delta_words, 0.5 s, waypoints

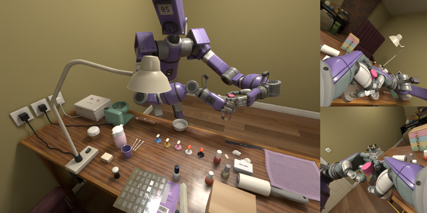R 356 413 641, 88 46 15, 16 1 -99, 23, tips 15 27 123, 25 62 124, 8 68 124, -10 43 56. L 332 356 642, -91 21 35, 36 0 93, 21, tips 15 -22 124, 15 -71 125, 6 -43 74, -10 -40 66. Camera 590, -1 53 85, 100 2 0

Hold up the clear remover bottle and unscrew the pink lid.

R right 0 close 15t506542479i496481493m497477489r500499500 L left 4 down 2 away 2 close 13t500491500i500510500m500500501r500499500
